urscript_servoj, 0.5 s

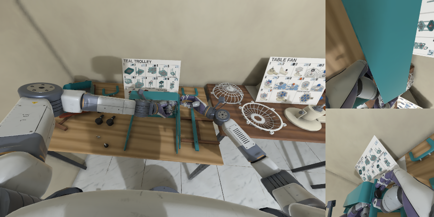R joints 23 35 -33 93 112 -28 25, 583 -71 162, -3 100 0, 99 3 -13, 26, tips 15 26 125, 24 67 125, 6 67 125, -10 41 66, -21 40 59. L joints 82 37 -109 109 23 -26 -133, 567 -27 156, 47 -88 3, -22 -9 97, 0, tips 16 -38 124, 17 -52 126, 6 -44 66, -10 -42 58, -22 -41 53. Torso joints 629. Base. Head 5 49. Camera 128 6 618, 65 5 -76, 8 -100 0
servoj([0.3946, 0.6070, -0.5767, 1.6252, 1.9525, -0.4808, 0.4292]) # right
rq_move(186) # right
set_thumb([0.015, 0.026, 0.125]) # right
set_index([0.024, 0.067, 0.125]) # right
set_middle([0.006, 0.067, 0.125]) # right
set_ring([-0.010, 0.041, 0.066]) # right
set_little([-0.021, 0.040, 0.059]) # right
servoj([1.4307, 0.6452, -1.9069, 1.9104, 0.4007, -0.4475, -2.3251]) # left
rq_move(255) # left
set_thumb([0.016, -0.038, 0.124]) # left
set_index([0.017, -0.052, 0.126]) # left
set_middle([0.006, -0.044, 0.066]) # left
set_ring([-0.010, -0.042, 0.058]) # left
set_little([-0.022, -0.041, 0.053]) # left
set_torso([0.629])
set_base([0.000, 0.000, 0.0000])
set_head([0.0816, 0.8588])

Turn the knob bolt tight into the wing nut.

servoj([0.2980, 0.2098, -0.1502, 1.3444, 2.1894, -0.9487, -0.6550]) # right
rq_move(187) # right
set_index([0.024, 0.068, 0.126]) # right
set_ring([-0.010, 0.040, 0.065]) # right
set_little([-0.022, 0.040, 0.059]) # right
servoj([1.4299, 0.6434, -1.9060, 1.9099, 0.3999, -0.4494, -2.3245]) # left
set_thumb([0.017, -0.045, 0.122]) # left
set_index([0.018, -0.045, 0.123]) # left
set_middle([0.006, -0.044, 0.065]) # left
set_little([-0.021, -0.041, 0.053]) # left
set_base([0.000, 0.000, -0.0001])
set_head([0.0829, 0.8592])
